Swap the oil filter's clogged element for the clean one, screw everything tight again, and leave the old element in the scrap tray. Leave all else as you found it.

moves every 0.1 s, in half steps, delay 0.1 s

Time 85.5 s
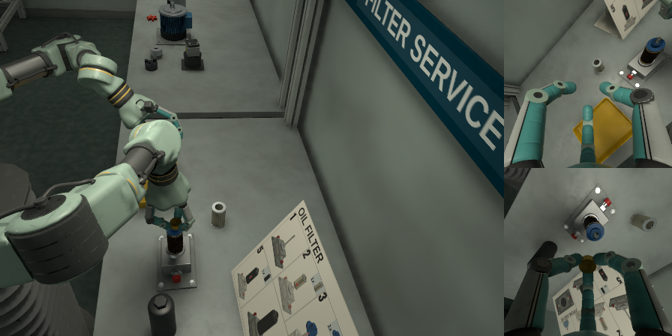C543 R477681393516599503591484539020t500482645i516509645m485509645e451607324 L465672450567573487481500402041t500529646i525485646m475485646e388648512

R531474364523528442500 L518516397511502545500
R530474366524528444500 L518516399511502545500
R528476368526526444500 L518518399510502547500
R528478376528524448500 L520518397510500547500e602470379
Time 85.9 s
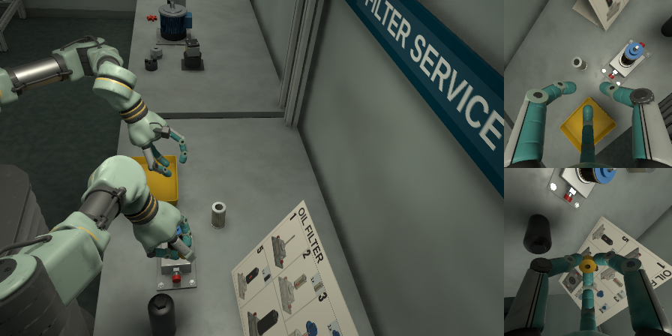C543 R484677371548587509585452521020t500482645i516509645m485509645e446605299 L468676433546588491480500402041t500529646i525485646m475485646e408641498

R522482395525518456500 L522518397510500547500e592478375
R518486421519514467500 L520518399509500545500
R510490453512508479500i482492490m517490490 L519520409507500541500
L514524423507500535500
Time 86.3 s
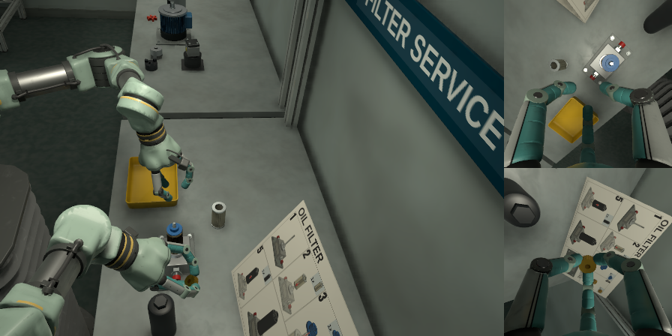C543 R489674353569571514571430504020t500482645i516509645m485509645e438610279 L471679417521598496480500402041t500529646i525485646m475485646e424636479

L511530441506500527500
L507536456504502520500
L504544472
L501548484500500506500
